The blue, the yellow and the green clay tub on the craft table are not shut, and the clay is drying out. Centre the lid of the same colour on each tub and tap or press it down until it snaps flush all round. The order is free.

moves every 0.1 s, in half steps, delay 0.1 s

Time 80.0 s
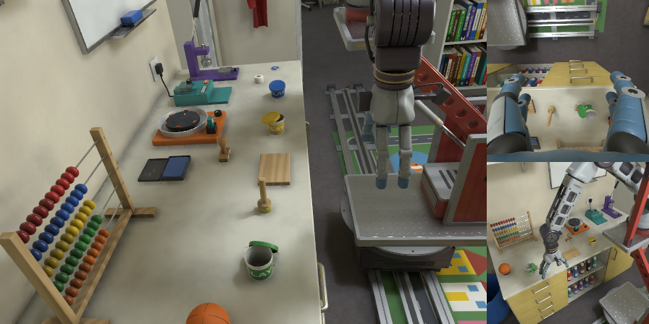C536 R553604387500600499489499401126t518426647i518574647m482574647r482426647e567466442

hold
B500504500
B500514500
B500529500
B500544500
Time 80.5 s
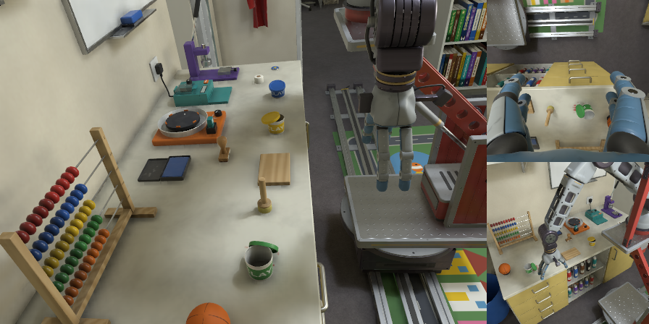C536 R552604384500600499489499401126t518426647i518574647m482574647r482426647e566466440

B500555499
B500562499
B500564499
B500564500
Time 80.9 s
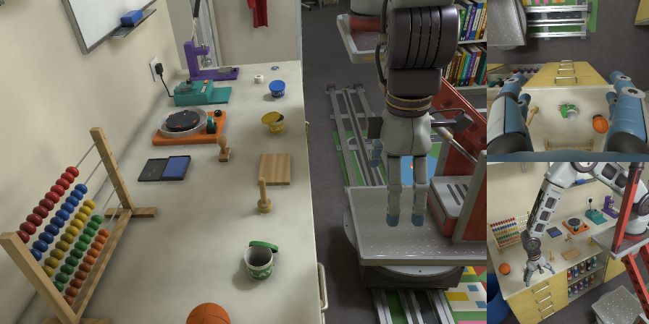C536 R550604361500600499489499401126t518426647i518574647m482574647r482426647e564466420

B500559500
B500550500
B500538500
B500524500
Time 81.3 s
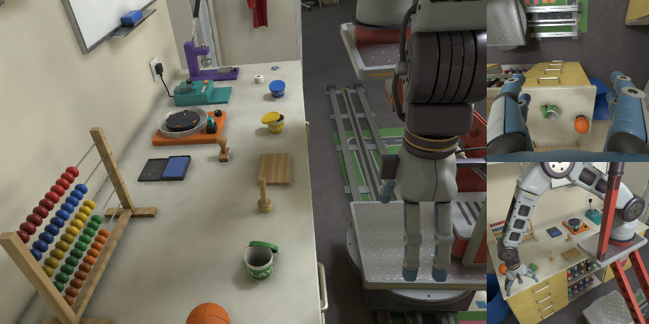C536 R547604339500600500489500401126t518426647i518574647m482574647r482426647e562466396

hold
hold
hold
hold
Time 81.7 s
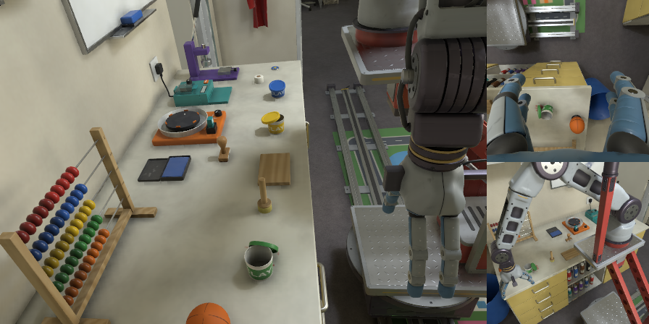C536 R547604335500600500489500401126t518426647i518574647m482574647r482426647e561466390

hold
R497500503500498500500
R485498513500484500500t500504500i500496500m500496500r500504500
R471496527500470500500t500507500i500493500m500493500r500507500
R455492540500464500500t500510500i500490500m500490500r500510500
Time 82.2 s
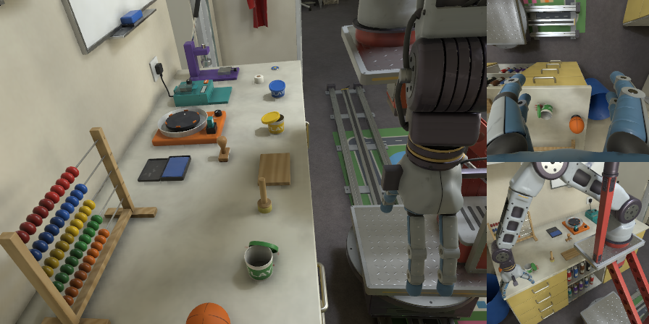C536 R546604336500600499493499400126t518427647i518573647m482573647r482427647e560466391

R446490548500462500500t500510500i500490500m500490500r500510500
R440486550500462500500t500509500i500490500m500490500r500510500
R440488553500460500500t500506500i500490500m500490500r500510500
R440486553500460500500t500505500i500496500m500496500r500504500
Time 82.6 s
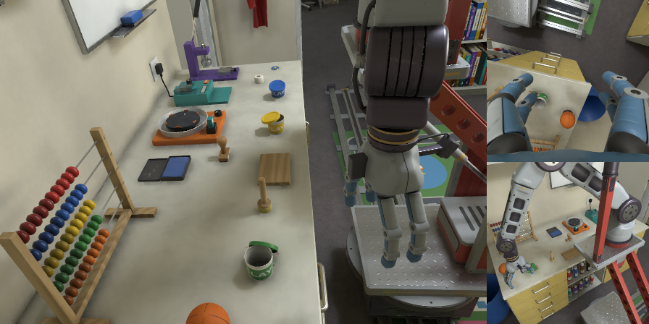C536 R536602345500600499519499402104t518440647i518560647m482560647r482440647e554462396

R440486553500462500500t500505500i500496500m500496500r500504500
R440484553501462502500t500499500i500495500m500495500r500505500
R441484554503462500500t500511501i500475499m500475499r500525499
R440486553503462500500t500499500i500499500m500499500r500501500
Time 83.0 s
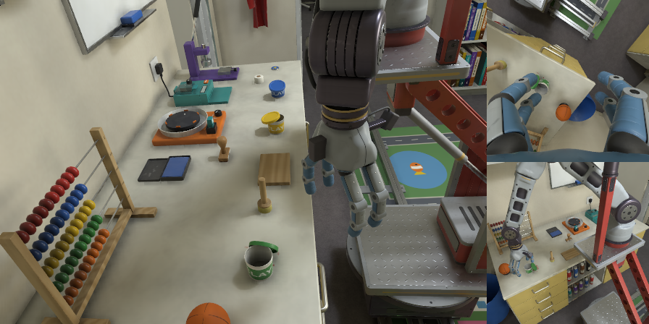C536 R524599355500600499545499411092t518445647i518554647m482554647r482446647e546458402

R440486553500462500500t500502499
R440486553500462500500t500500499i500509500m500509500r500491500
R440486553500462500500t500501499i500505499m500505499r500495499
R440488553501460502500
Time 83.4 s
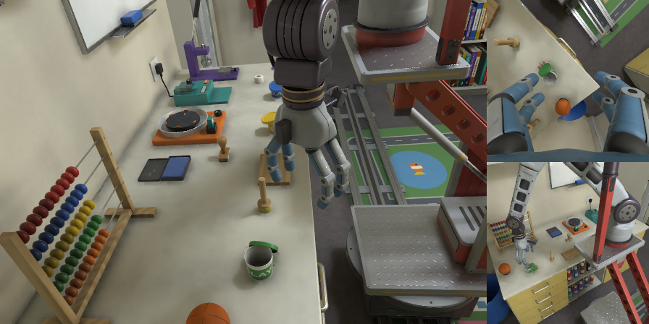C536 R511596366500600499567499426086t518448647i518550647m482550647r482450647e539454410

R441488552501460502500t500499500
R446490548500462500500
R452494543500462500500
R461496535500462500500
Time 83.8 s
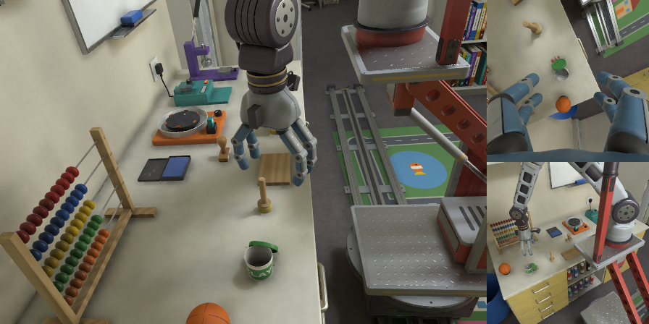C536 R500594377500600500585500447088t518448647i518552646m482552646r482448646e533452417

R469498526501464502500
R483498514501476502500
R494500505
hold
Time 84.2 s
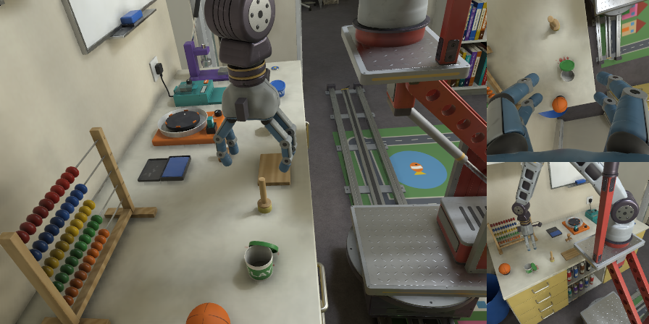C536 R493593383500600500595500469088t518448647i518552646m482552646r482448646e530452420

hold
R497504500
R496512501e492510499
R493526501e484522500
R493540501e479532500
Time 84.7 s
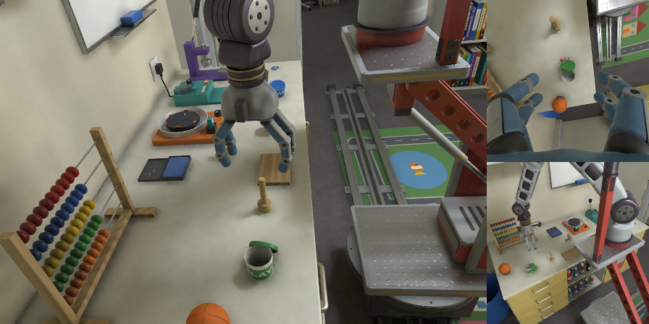C536 R493594383500600500595500469088t518448647i518552646m482552646r482448646e529453420

R496550501e476540496
R500552500e478542495
R500552500e481542495
R501546502e483538498
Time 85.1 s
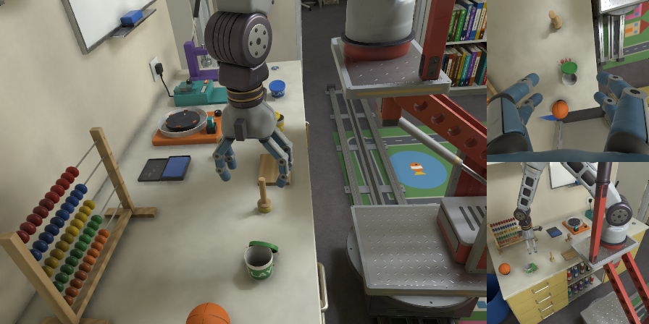C536 R492604383500600500595500469088t518448647i518552646m482552646r482448646e524461419

R502544499e486538499
R502544499e486538499
R502544499e486538499
R503540500e489536499
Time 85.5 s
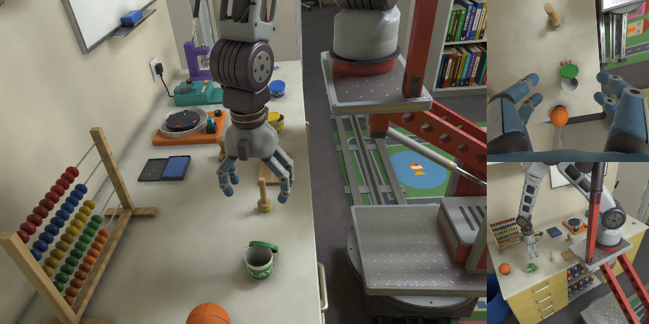C536 R492614383500600500595500469088t518448647i518552646m482552646r482448646e521469419

R503540500e490536501
R503544500e489540499
R503546500e490540498
R503544500e492538499
